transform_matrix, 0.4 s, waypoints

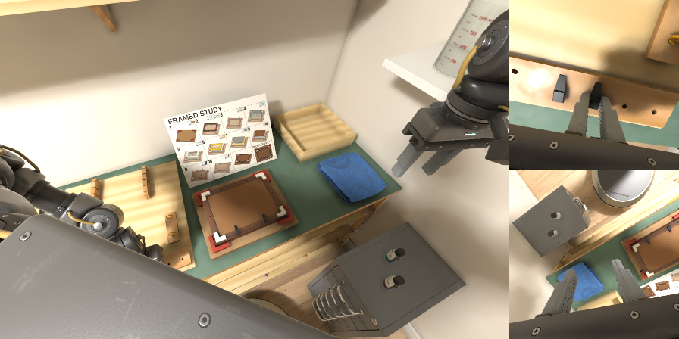R 450 -170 462, 0 0 -100, -42 91 0, 50. L 170 390 32, 0 0 -100, 65 -76 0, 16. Base. Head 20 52. Camera 121 26 769, 58 21 -79, 34 -94 0
right matrix: -0.908 -0.418 -0.004 0.450 -0.418 0.908 -0.001 -0.170 0.004 0.001 -1.000 0.462; gripper: 0.050
left matrix: 0.764 0.646 0.002 0.170 0.646 -0.764 -0.003 0.390 0.000 0.004 -1.000 0.032; gripper: 0.016
base: 0.000 0.000 0.000
head: 0.348 0.907

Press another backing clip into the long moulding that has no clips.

right matrix: -0.908 -0.418 -0.004 0.450 -0.418 0.908 -0.001 -0.170 0.004 0.001 -1.000 0.461
left matrix: 0.764 0.646 0.002 0.170 0.646 -0.764 -0.003 0.390 0.000 0.004 -1.000 0.037; gripper: 0.000
head: 0.347 0.907
